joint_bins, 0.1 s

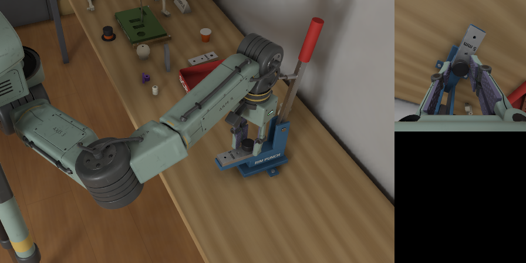R joints 92 102 -77 98 104 -101 -3, 599 -337 83, 0 0 -100, -19 98 0, 35. Torso joints 554. Base. Camera -2 -875 927, 45 54 -71, 78 -63 1

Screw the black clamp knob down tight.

127 128 128 126 129 127 82 75 126 128 128 128
